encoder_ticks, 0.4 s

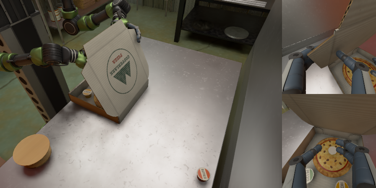R joints -22 -22 128 42 -57 61, 462 -18 141, 82 22 -52, 30 -95 8, 36, tips 0 -27 145, 12 26 146, -12 26 146. L joints 13 -6 127 67 -95 30, 538 131 252, 85 -44 -28, -51 -82 -25, 36, tips 0 27 146, 12 -26 146, -12 -26 147. Torso joints 707. Base. Camera 939 -547 710, -32 61 -72, 88 47 0
1801,1798,3499,2529,1402,2747,36,0,-27,145,12,26,146,-12,26,146,2191,1974,3492,2810,973,2394,36,0,27,146,12,-26,146,-12,-26,147,707,0,0,2048

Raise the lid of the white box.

2181,1829,3494,2788,1056,2344,36,0,-27,145,12,26,146,-12,26,146,2190,1974,3492,2809,974,2395,36,0,27,146,12,-26,146,-12,-25,146,707,0,0,2048
